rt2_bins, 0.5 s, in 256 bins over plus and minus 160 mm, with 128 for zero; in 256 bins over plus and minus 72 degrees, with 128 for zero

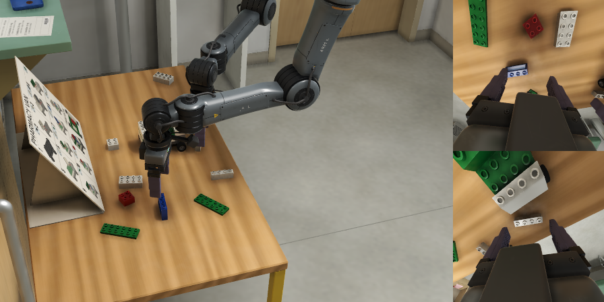R 316 24 47, 0 0 -100, -39 -92 0, 85. L 494 240 80, 0 0 -100, -44 -90 0, 84. Base. Camera 751 1492 1183, -26 -74 -62, -95 31 3

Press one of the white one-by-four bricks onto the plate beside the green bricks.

0 128 128 128 128 128 128 25 129 152 118 129 128 162 26 128 128 128
